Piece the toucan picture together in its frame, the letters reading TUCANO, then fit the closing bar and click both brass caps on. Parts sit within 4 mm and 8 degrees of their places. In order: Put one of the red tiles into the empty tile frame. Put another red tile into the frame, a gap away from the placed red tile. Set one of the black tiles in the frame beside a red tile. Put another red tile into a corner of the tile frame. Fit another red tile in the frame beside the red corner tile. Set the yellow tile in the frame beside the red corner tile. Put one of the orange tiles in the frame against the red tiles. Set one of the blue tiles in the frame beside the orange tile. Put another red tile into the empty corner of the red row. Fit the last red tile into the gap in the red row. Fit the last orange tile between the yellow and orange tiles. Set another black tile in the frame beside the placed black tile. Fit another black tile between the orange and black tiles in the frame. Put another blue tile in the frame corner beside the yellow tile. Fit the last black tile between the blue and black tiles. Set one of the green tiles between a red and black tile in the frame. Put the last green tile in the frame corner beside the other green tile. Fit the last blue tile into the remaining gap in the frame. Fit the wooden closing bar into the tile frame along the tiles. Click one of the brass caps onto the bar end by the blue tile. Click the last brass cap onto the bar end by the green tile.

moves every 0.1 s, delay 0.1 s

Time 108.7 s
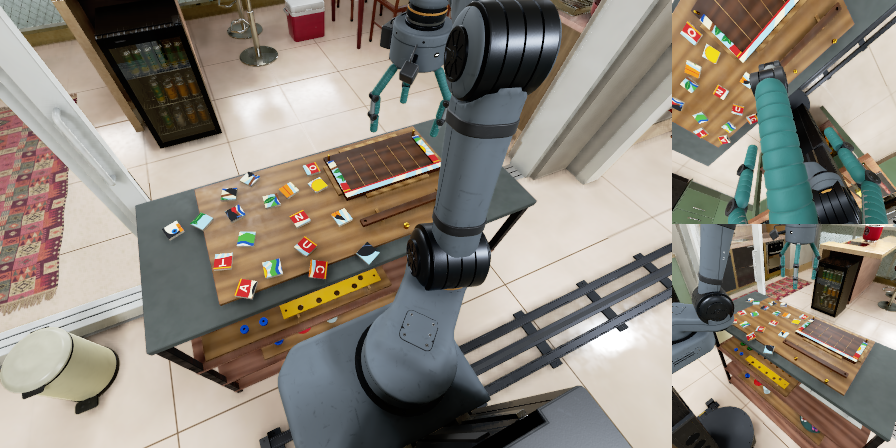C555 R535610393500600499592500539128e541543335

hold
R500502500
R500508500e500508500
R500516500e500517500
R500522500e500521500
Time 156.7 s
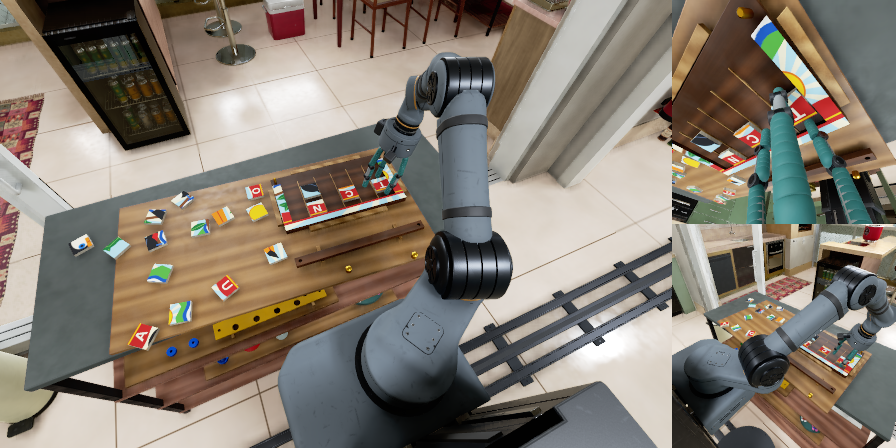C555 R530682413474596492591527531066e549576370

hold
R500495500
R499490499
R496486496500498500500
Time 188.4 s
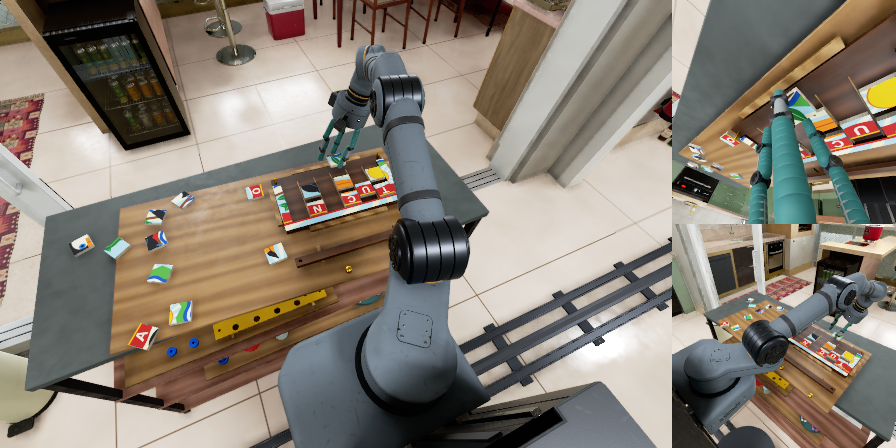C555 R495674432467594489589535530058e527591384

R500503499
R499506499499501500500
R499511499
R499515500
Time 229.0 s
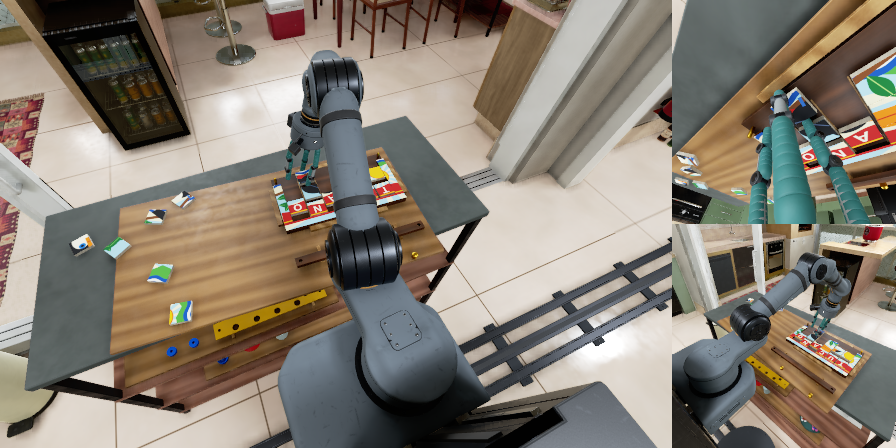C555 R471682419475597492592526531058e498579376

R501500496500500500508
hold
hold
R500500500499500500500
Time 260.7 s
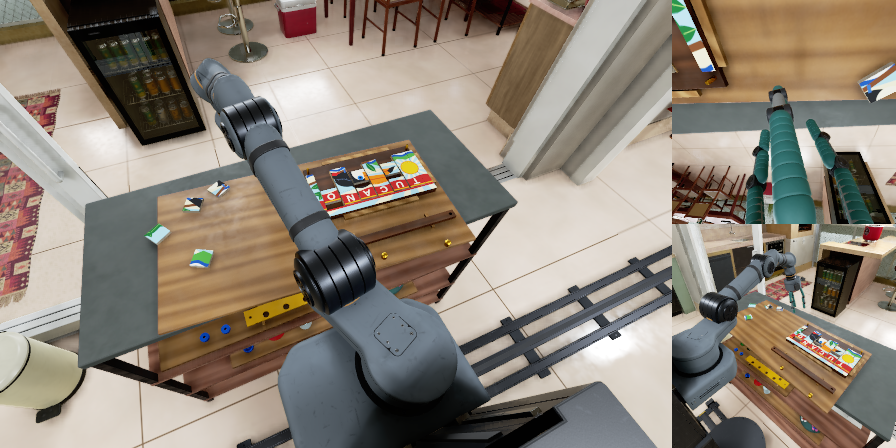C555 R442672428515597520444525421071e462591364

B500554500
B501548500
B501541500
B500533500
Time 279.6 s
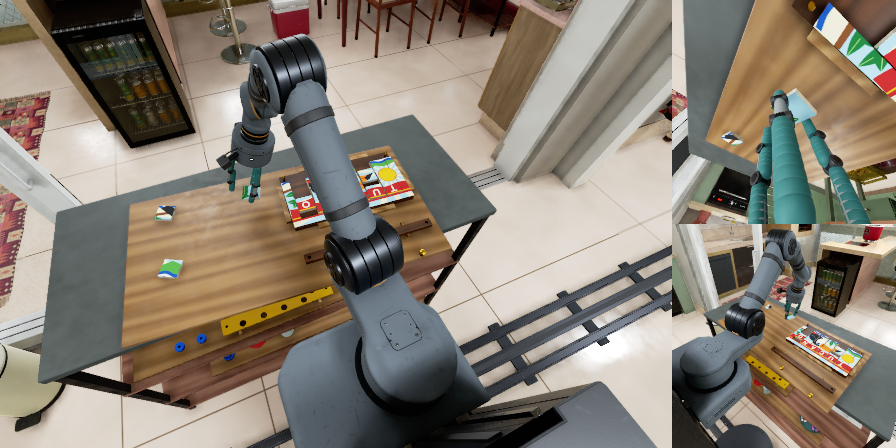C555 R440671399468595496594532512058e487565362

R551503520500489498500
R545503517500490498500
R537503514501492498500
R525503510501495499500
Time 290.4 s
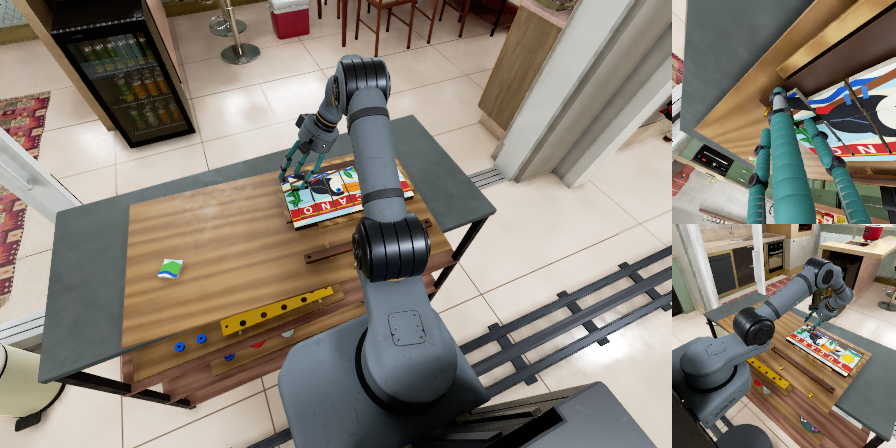C555 R466680417452586484582551527066e510583381

R499498500497500498500
R499497501493500497500
R499497501491499497500
R501497500491500497500
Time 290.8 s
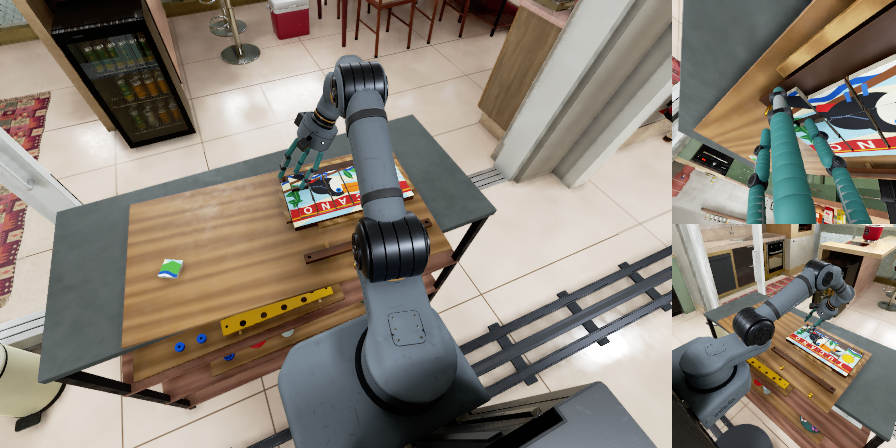C555 R466679417454586478583550524066e509588383

R503498494494500498500
R504499487
R504499486499500500500
R503500489
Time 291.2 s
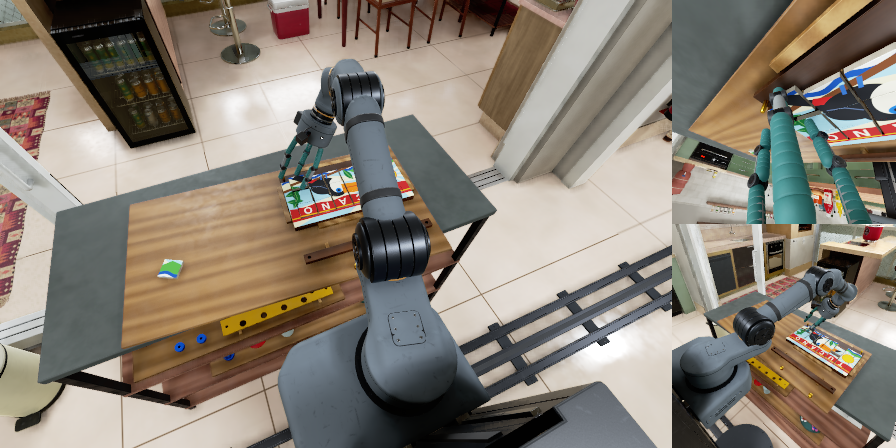C555 R467679414456585472584550520066e509588383

R502501495
hold
hold
R500497502
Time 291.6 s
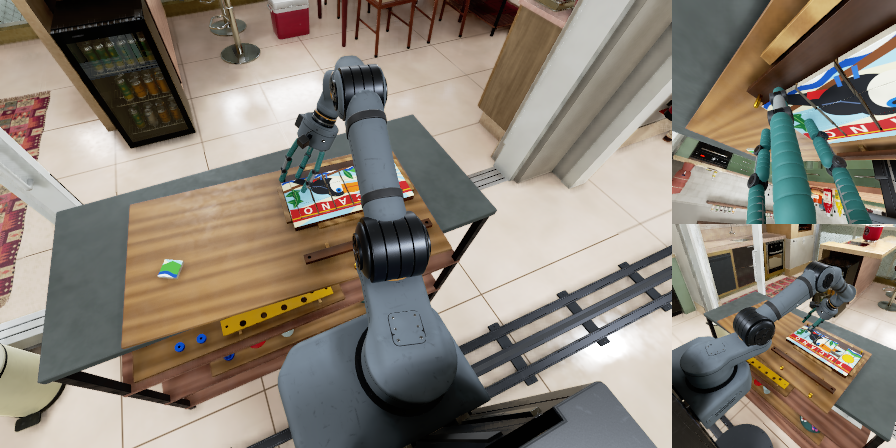C555 R467679412456585472584550520067e509586382

R498493504
R495488501500497500500
R491486495501492499505
R483487485502484499500
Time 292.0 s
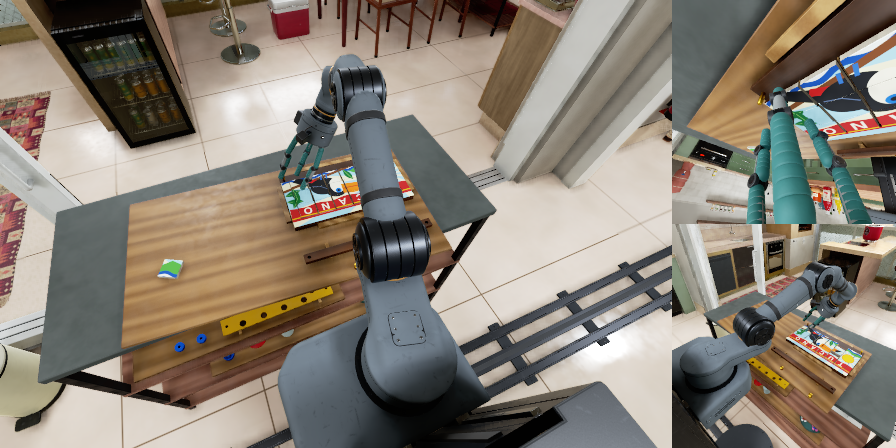C555 R466675413457585470584550523066e507586382

R475490475502476499500
R467495468503468498500
R462499463504462498500
R461501459504460498500
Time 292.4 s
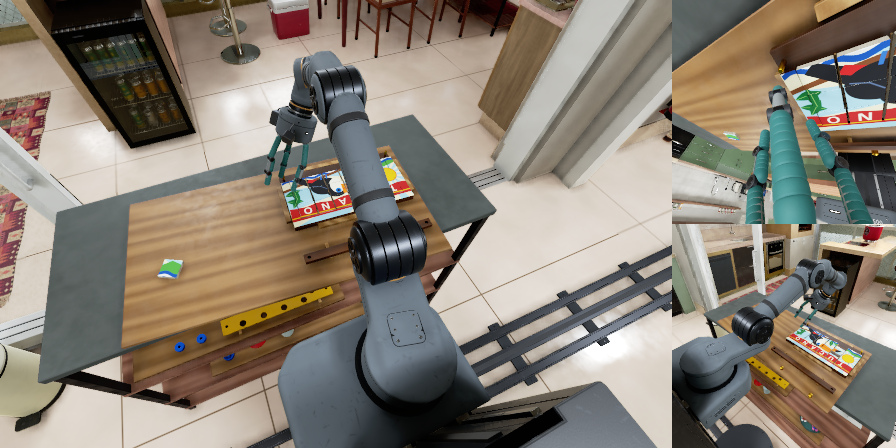C555 R454671401474588460568546557071e491587378

R461500459504459499500
R462500459504459500500
R463501460504459501500
R463501461504459502500
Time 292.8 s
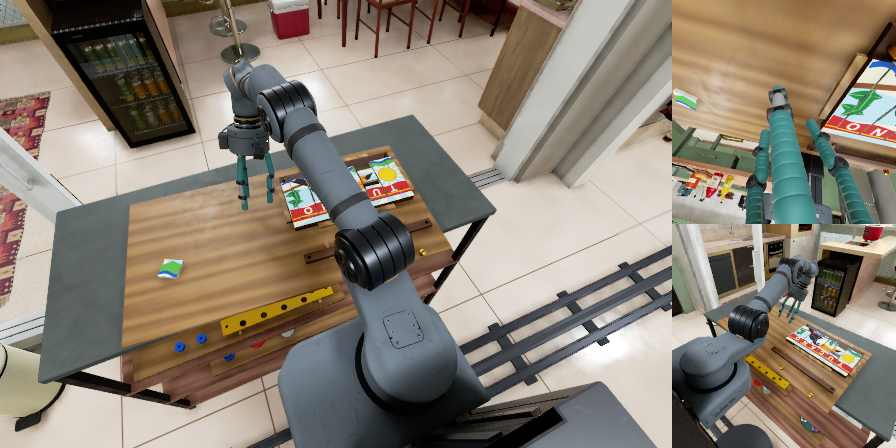C555 R437671383501591458520541589071e469589367

R463500462504459502500
R464500463504459503500
R464500463503459504500
R464500465502459504500
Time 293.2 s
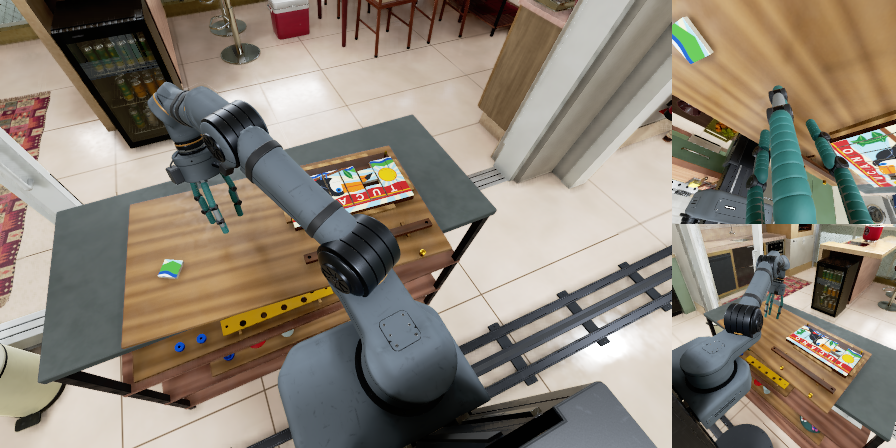C555 R421671366520593471461535585071e450589351

R463502466501459504500
R462505466501460504500
R464508468501462505500
R468510473500466504500
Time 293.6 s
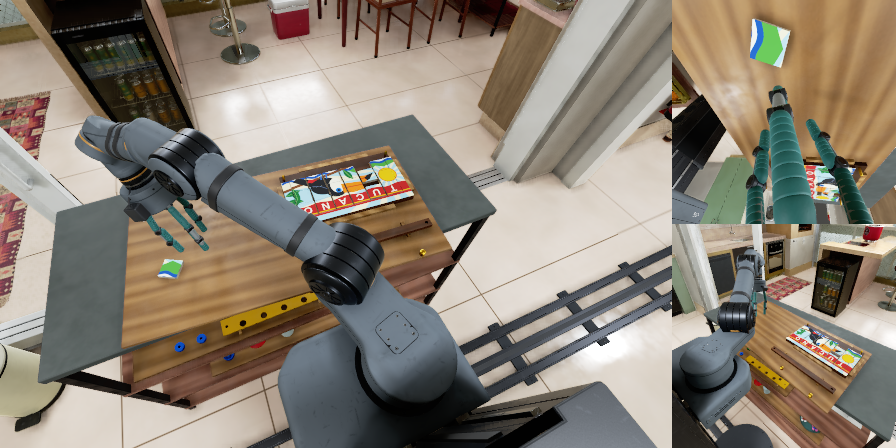C555 R405673351527595488416530546071e437591334

R473511478499471503500
R481509486499480503500
R489506492500489502500
R496502497500496501500
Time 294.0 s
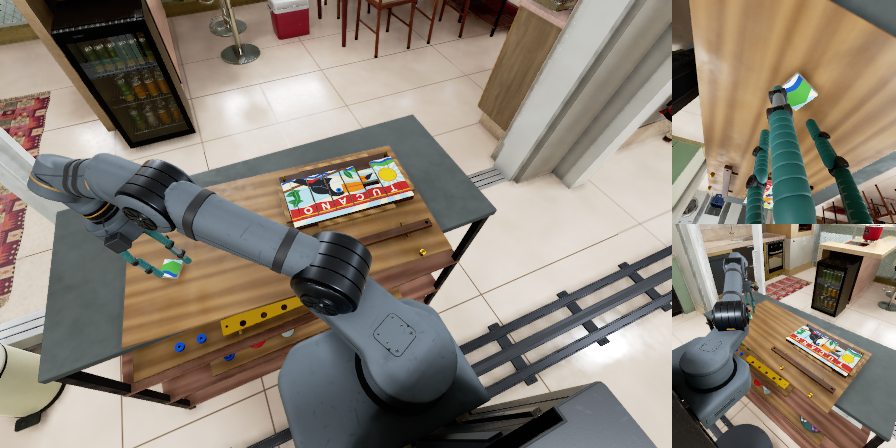C555 R395677343526597497404526511071e431594326

hold
hold
hold
R500505501
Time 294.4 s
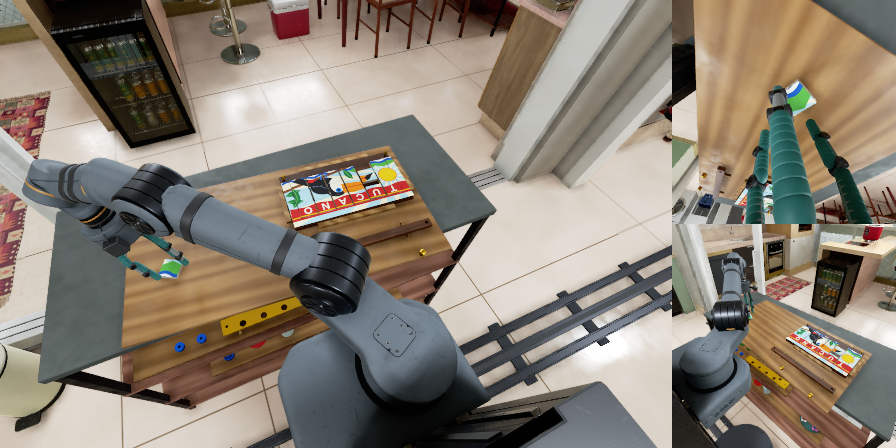C555 R394677342526597498404526509071e430594326

R499511502
R499517502
R499518502500499500485
R499512501
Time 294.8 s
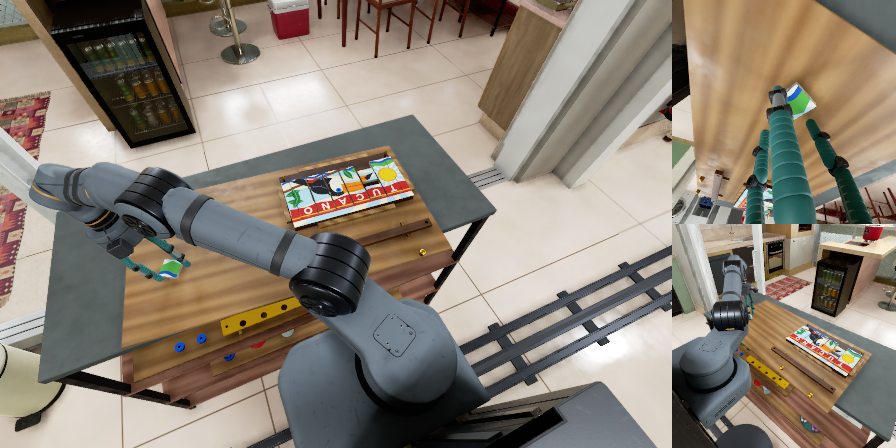C555 R394683343526597498404526509071e429599326

R499504500
hold
hold
hold
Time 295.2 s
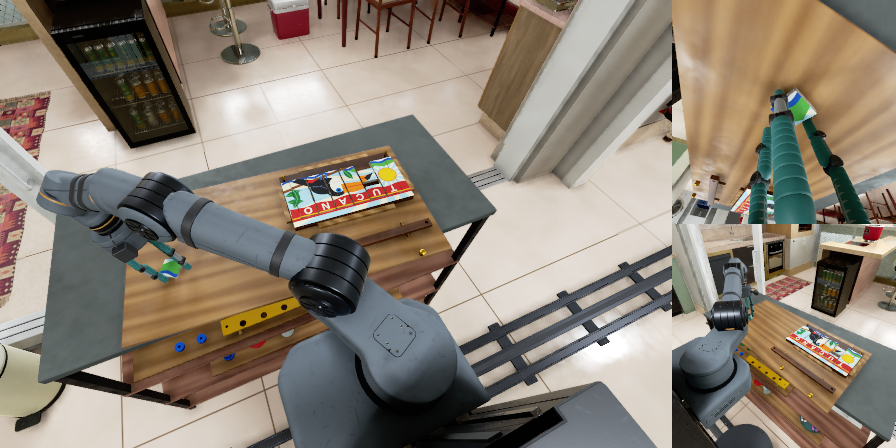C555 R394685343526597498404526508059e429600326

R500497500500501500492
R501492501
R504484504500505500500e505493505
R509479508499511499500
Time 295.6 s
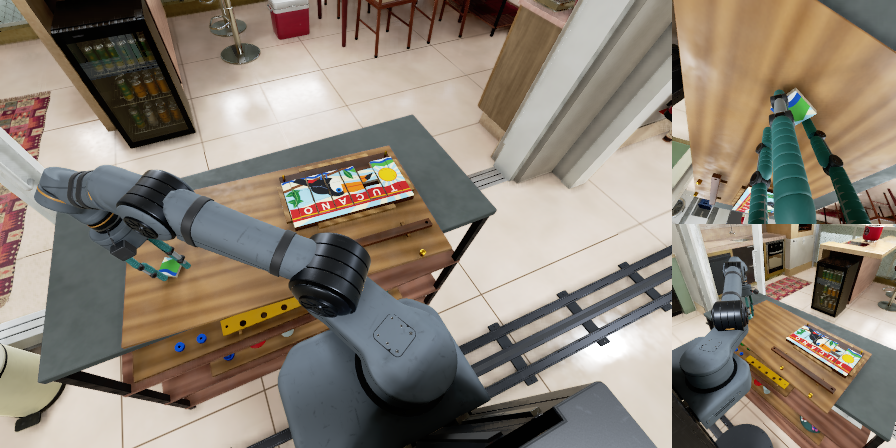C555 R394681343526597497404526511058e430598327

R515477516499520499500
R520479521499528499500
R525485526499534499500
R527491529499538499500
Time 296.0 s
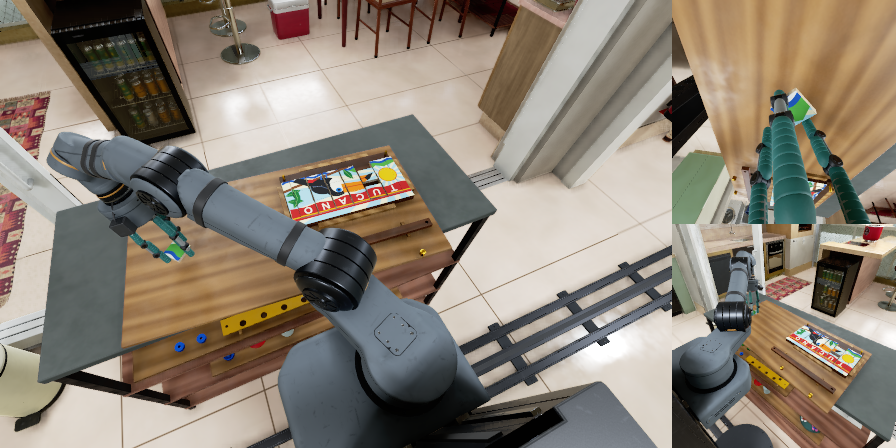C555 R402672352523596486417527548058e438591337

R527497530498539499500
R526499530498539499500
R525500531498539499500e534497533
R525499533499539499500
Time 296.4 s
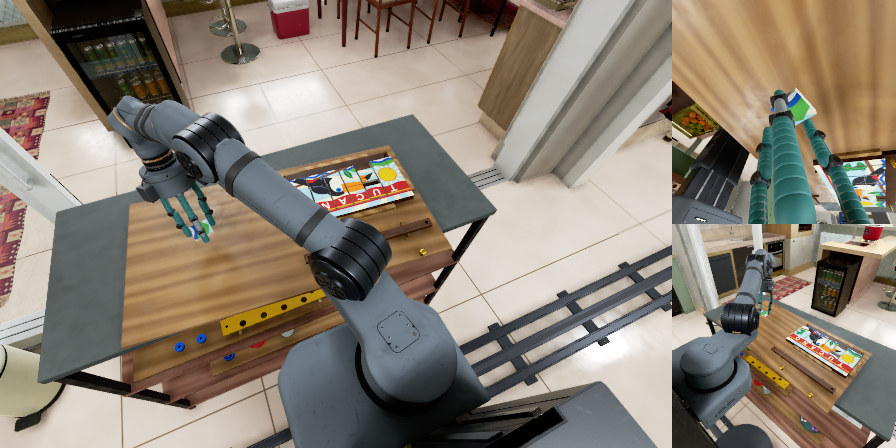C555 R414672366513595473459530586058e452589352

R526500534499539500500
R525500533498540500500
R525499534498540500500
R525499536499540501500
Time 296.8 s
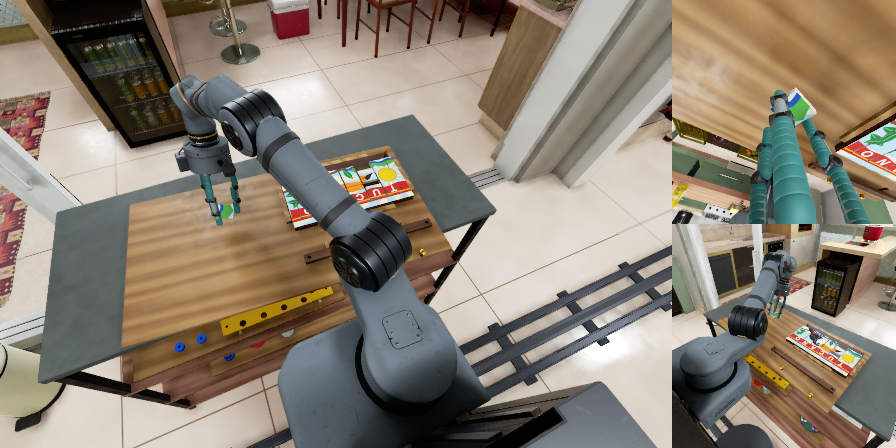C555 R425672381495595468516533593058e468585363

R526500536499539501500
R527499536499539501500
R526499536499539501500
R525499535499538501500
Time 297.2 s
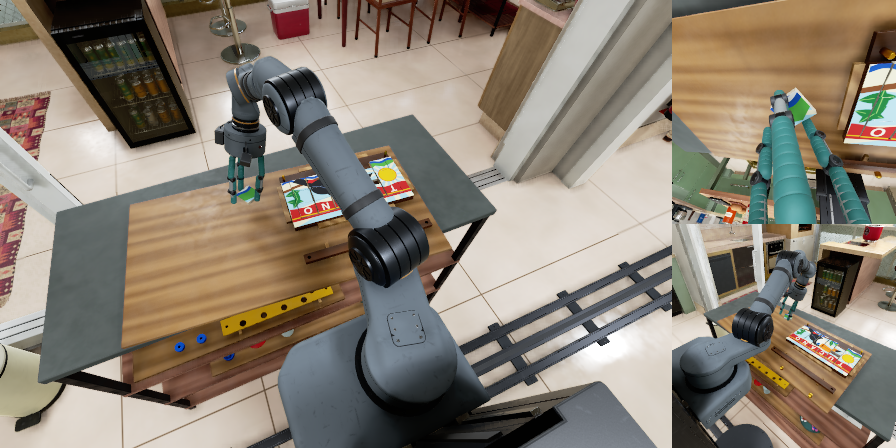C555 R436672397476594475566535567058e485580370

R523500532500534501500
R520500527500528501500
R514499518500519500500
R507499510500511500500
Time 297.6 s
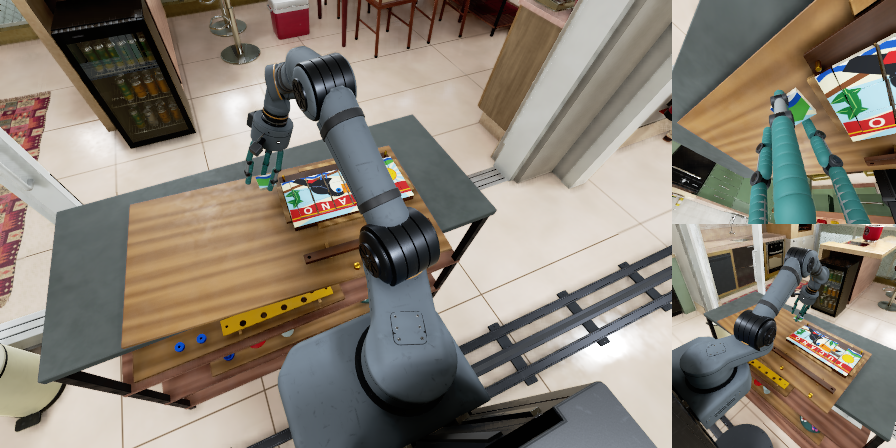C555 R445672408466593487587536533058e495576371

R503500504
R501500501500501500500
R500500500
hold
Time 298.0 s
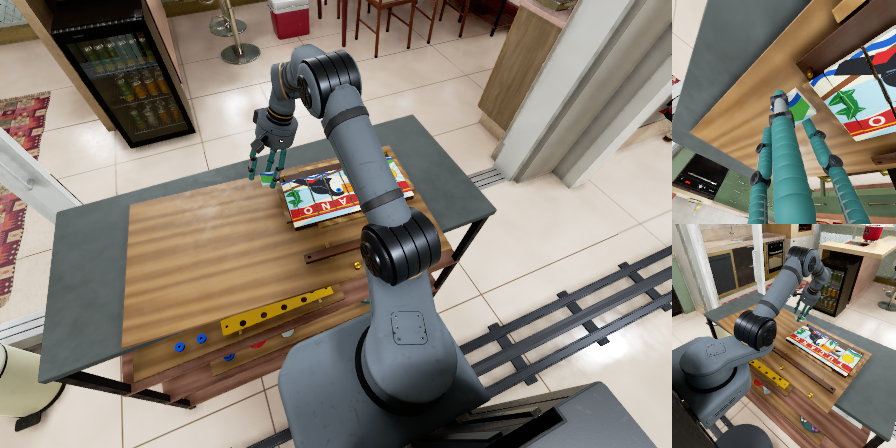C555 R446672410466593489589536529058e496575371

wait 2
B500499500
B500493500
B500481500
B500469500
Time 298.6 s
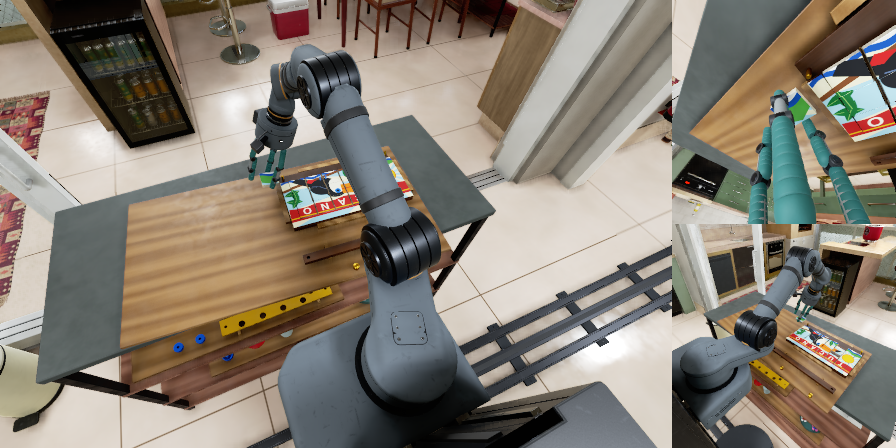C555 R446672410466593489589536529058e497575372

B500458500
B499450500
B499443500
B500439500
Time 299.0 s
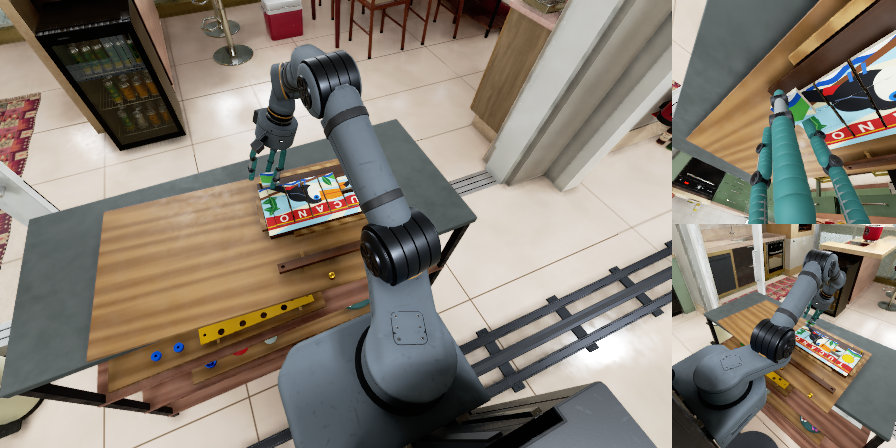C555 R446672410466593489589536529058e496575372

B499436501
B499436501
B499439500
B499443500
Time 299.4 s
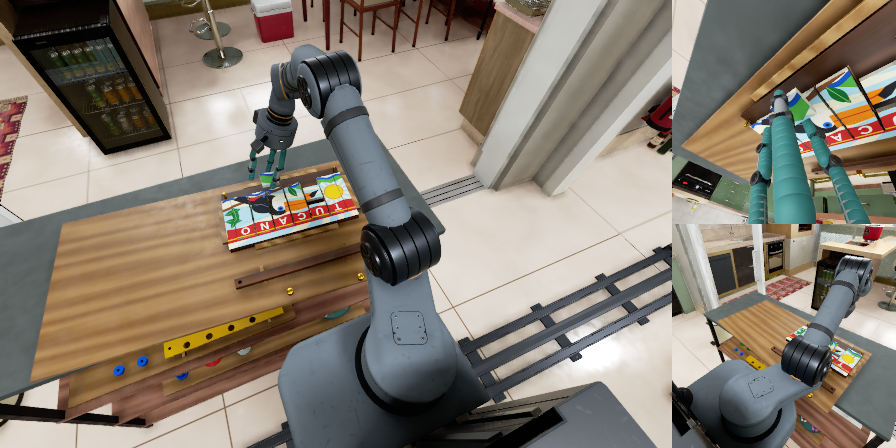C555 R446672410466593488588536529058e495576371

B500449500
B499457500
B499467500
B500478500
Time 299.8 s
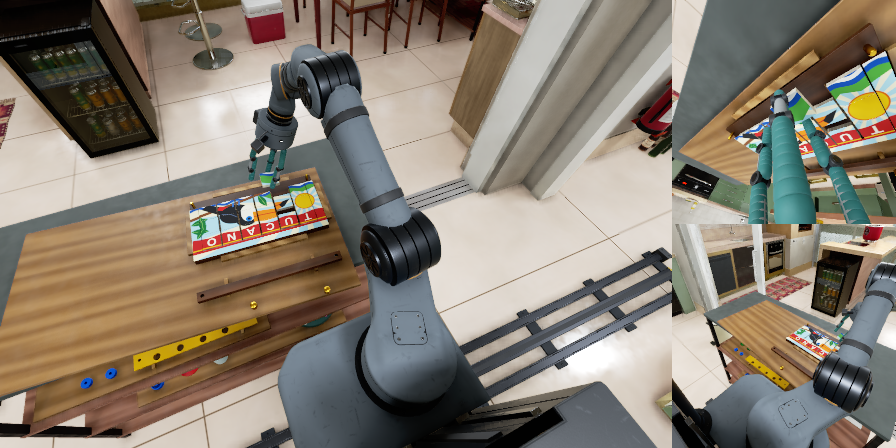C555 R445672409465593488588537529058e495576371

B500490500
hold
hold
hold
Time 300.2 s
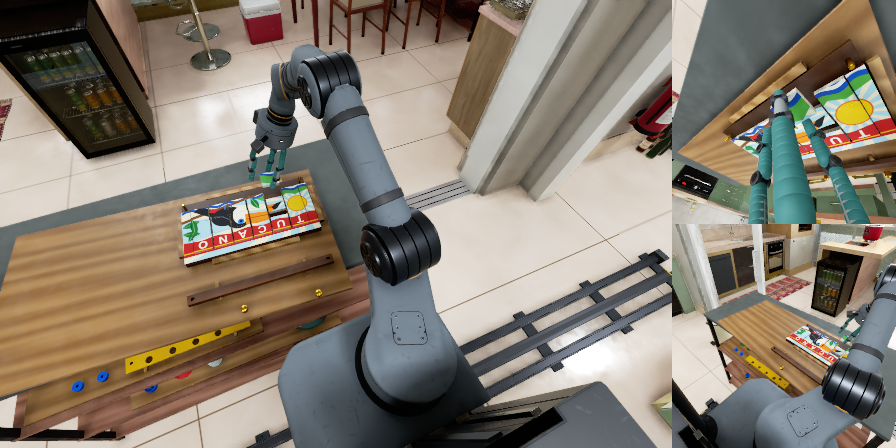C555 R446672410466593488588536529058e496575372

hold
hold
hold
hold
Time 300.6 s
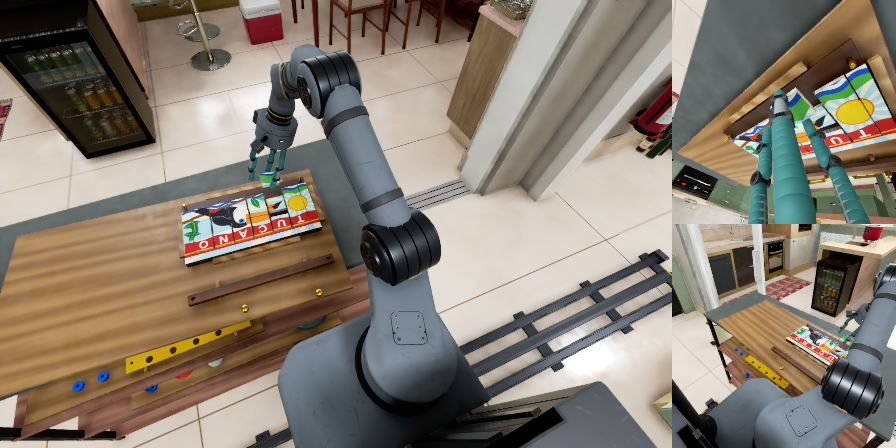C555 R446672410466593488588536529058e496576371

hold
R499504501
R498509501
R498515501
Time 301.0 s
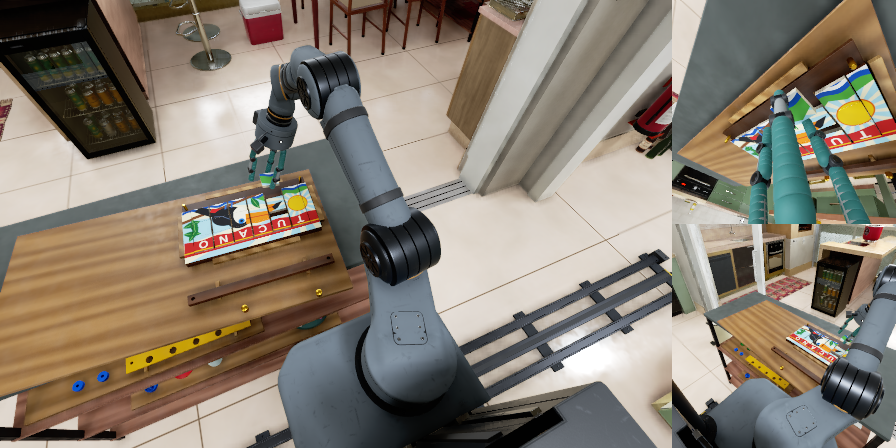C555 R445674410466593488589536529058e495577372

R499517501
R500515501
R500510500
R501505500
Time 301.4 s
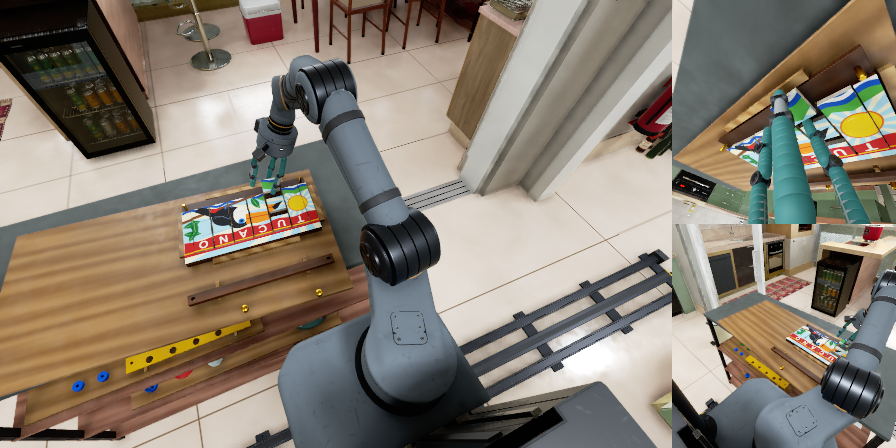C555 R445680410466593488588536529058e494580374

R502502500500500499500
R501502499501500495500
R499503497503500491500
R500502492503500492500
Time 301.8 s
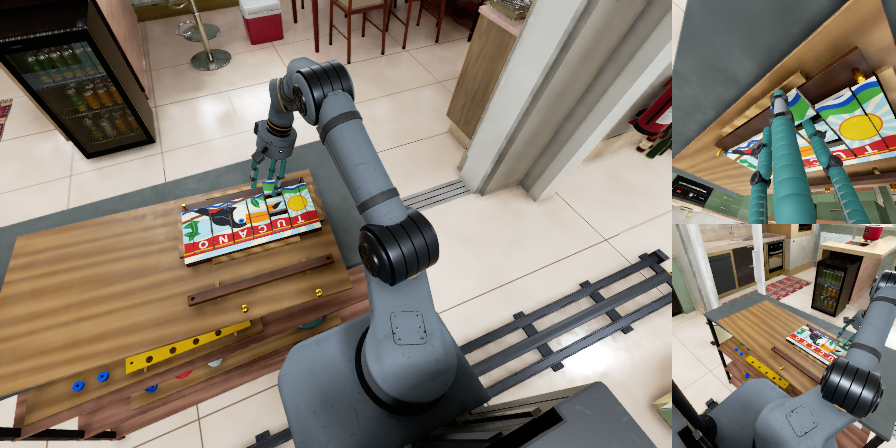C555 R445681409472596490591530530058e491580372

R502501488
R503500489500500499500
R503500492500500500510
R501500496500500500508
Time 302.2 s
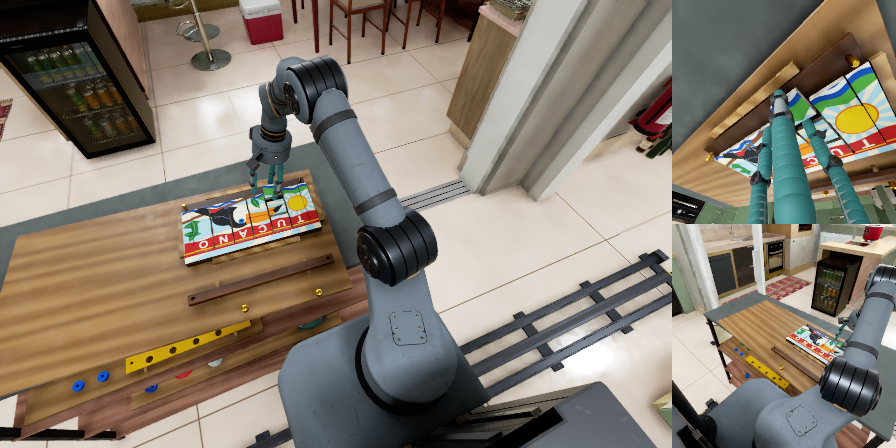C555 R446682405475597492592526530060e490576370

hold
hold
R500500500499500499500
R500499501496500498500
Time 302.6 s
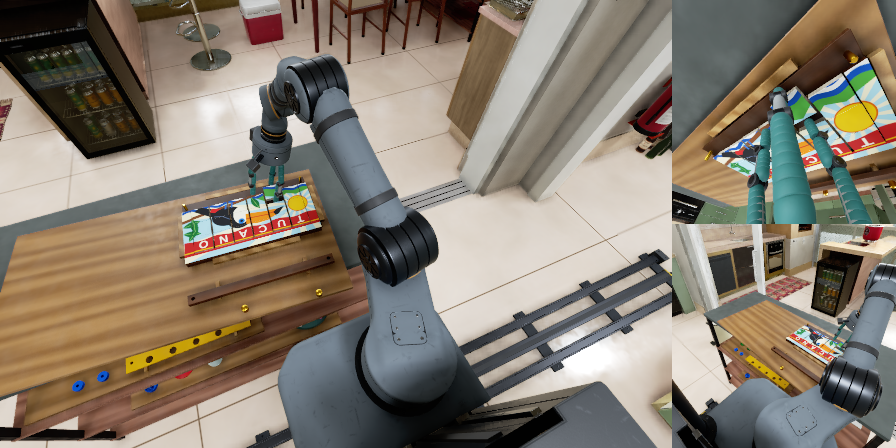C555 R446681405476597491592526530066e490577370

R500497501492500498500
R500496501491500497500
R501497499492500497500
R502498493494500498500
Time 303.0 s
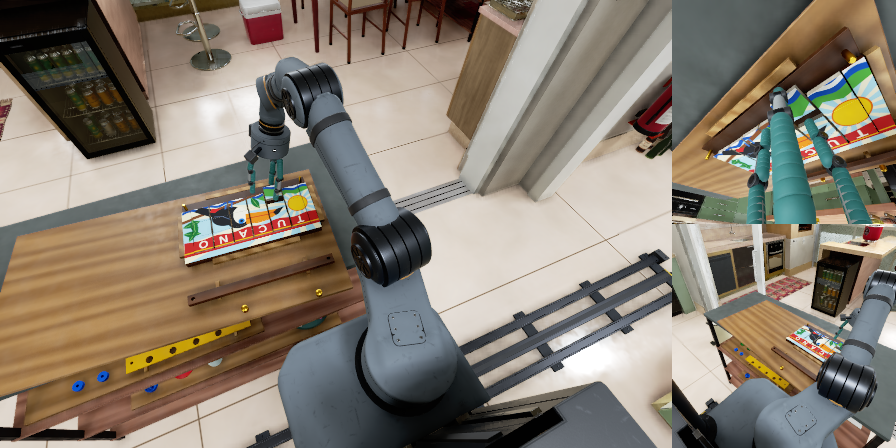C555 R447680405480596480593525527066e488583374

R504499487
R504500487
R504499489
hold
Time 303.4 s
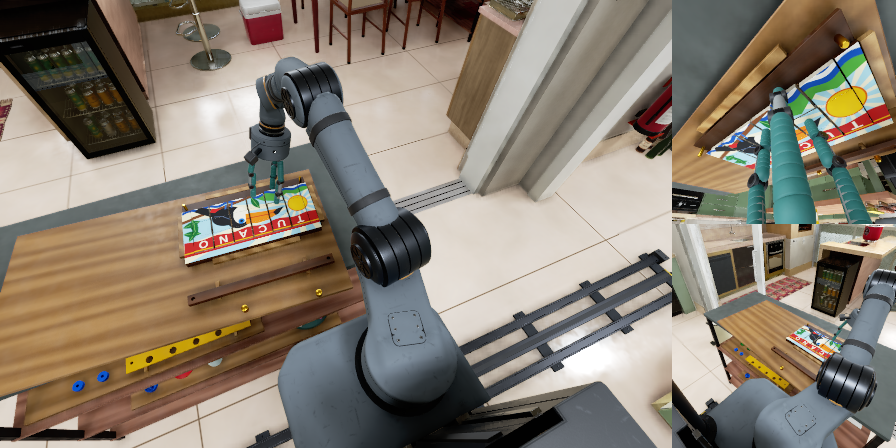C555 R448680400480595478593525527067e489580372

hold
hold
hold
R499496501
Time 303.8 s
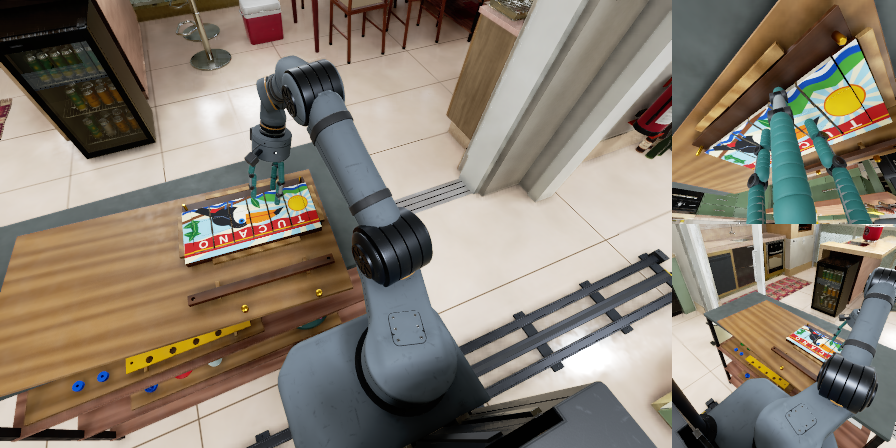C555 R448679400480595478593525527067e489579372

R498491504
R499482501500499499500
R500475493501498499490
R501470480502495499500
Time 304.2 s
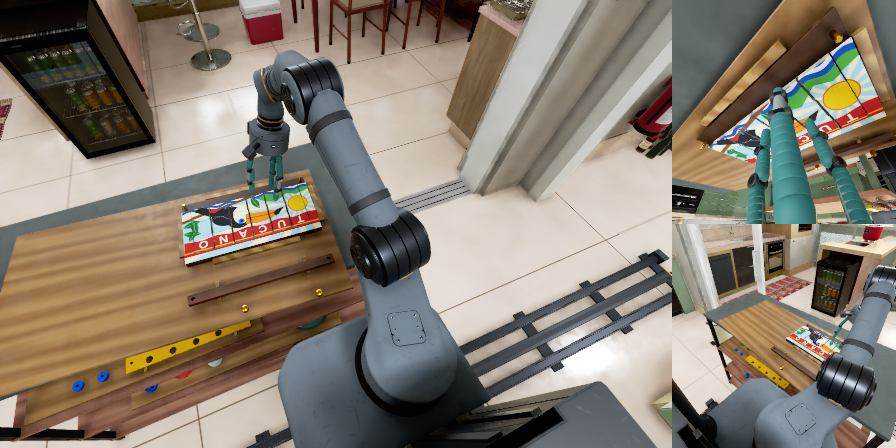C555 R448672399481596478593525528065e489576370

R503468468503492498500
R503471457504490496500
R503478449504489496500
R504487445505488496500
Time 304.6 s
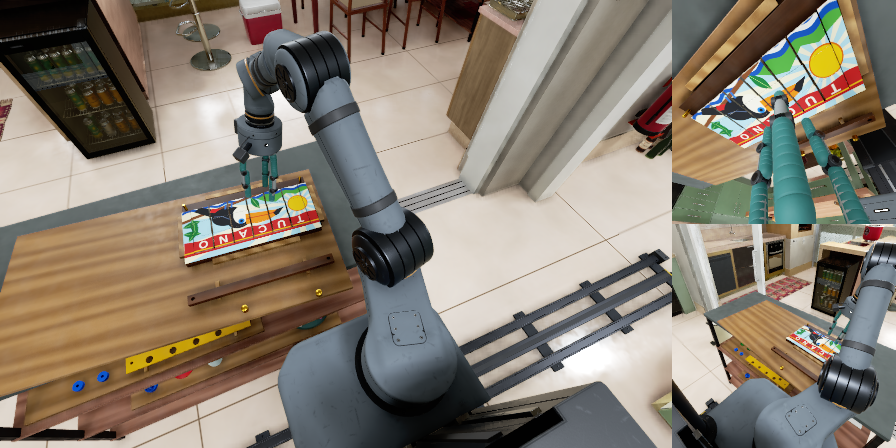C555 R449660382488598482589519542056e491559355

R505494444505487496500
R504498443505487496500
R504499443505487496500
R504500444505487497500
